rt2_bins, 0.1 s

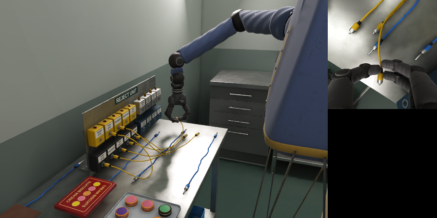R 672 -470 59, 0 -2 -100, 82 58 -1, 2, tips 0 -15 158, 15 6 160, -15 13 160. Base. Camera 150 938 689, 37 -86 -35, -92 -39 -2

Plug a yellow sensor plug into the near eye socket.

0 122 131 135 128 128 135 255 128 129 127 128 127 128 128 128 127 128 128 128
